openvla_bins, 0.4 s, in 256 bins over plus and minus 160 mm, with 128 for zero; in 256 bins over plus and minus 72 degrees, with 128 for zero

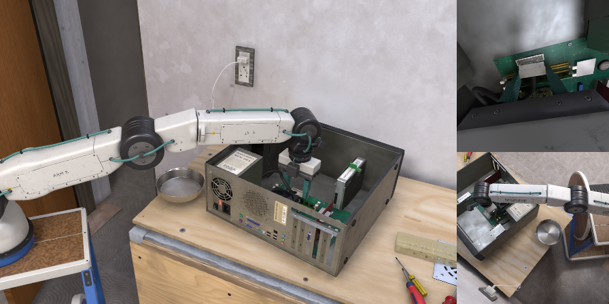R 201 116 1303, -1 84 54, 80 33 -50, 52. Camera 1725, 0 -84 -54

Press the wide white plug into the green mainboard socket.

128 130 128 128 128 128 116
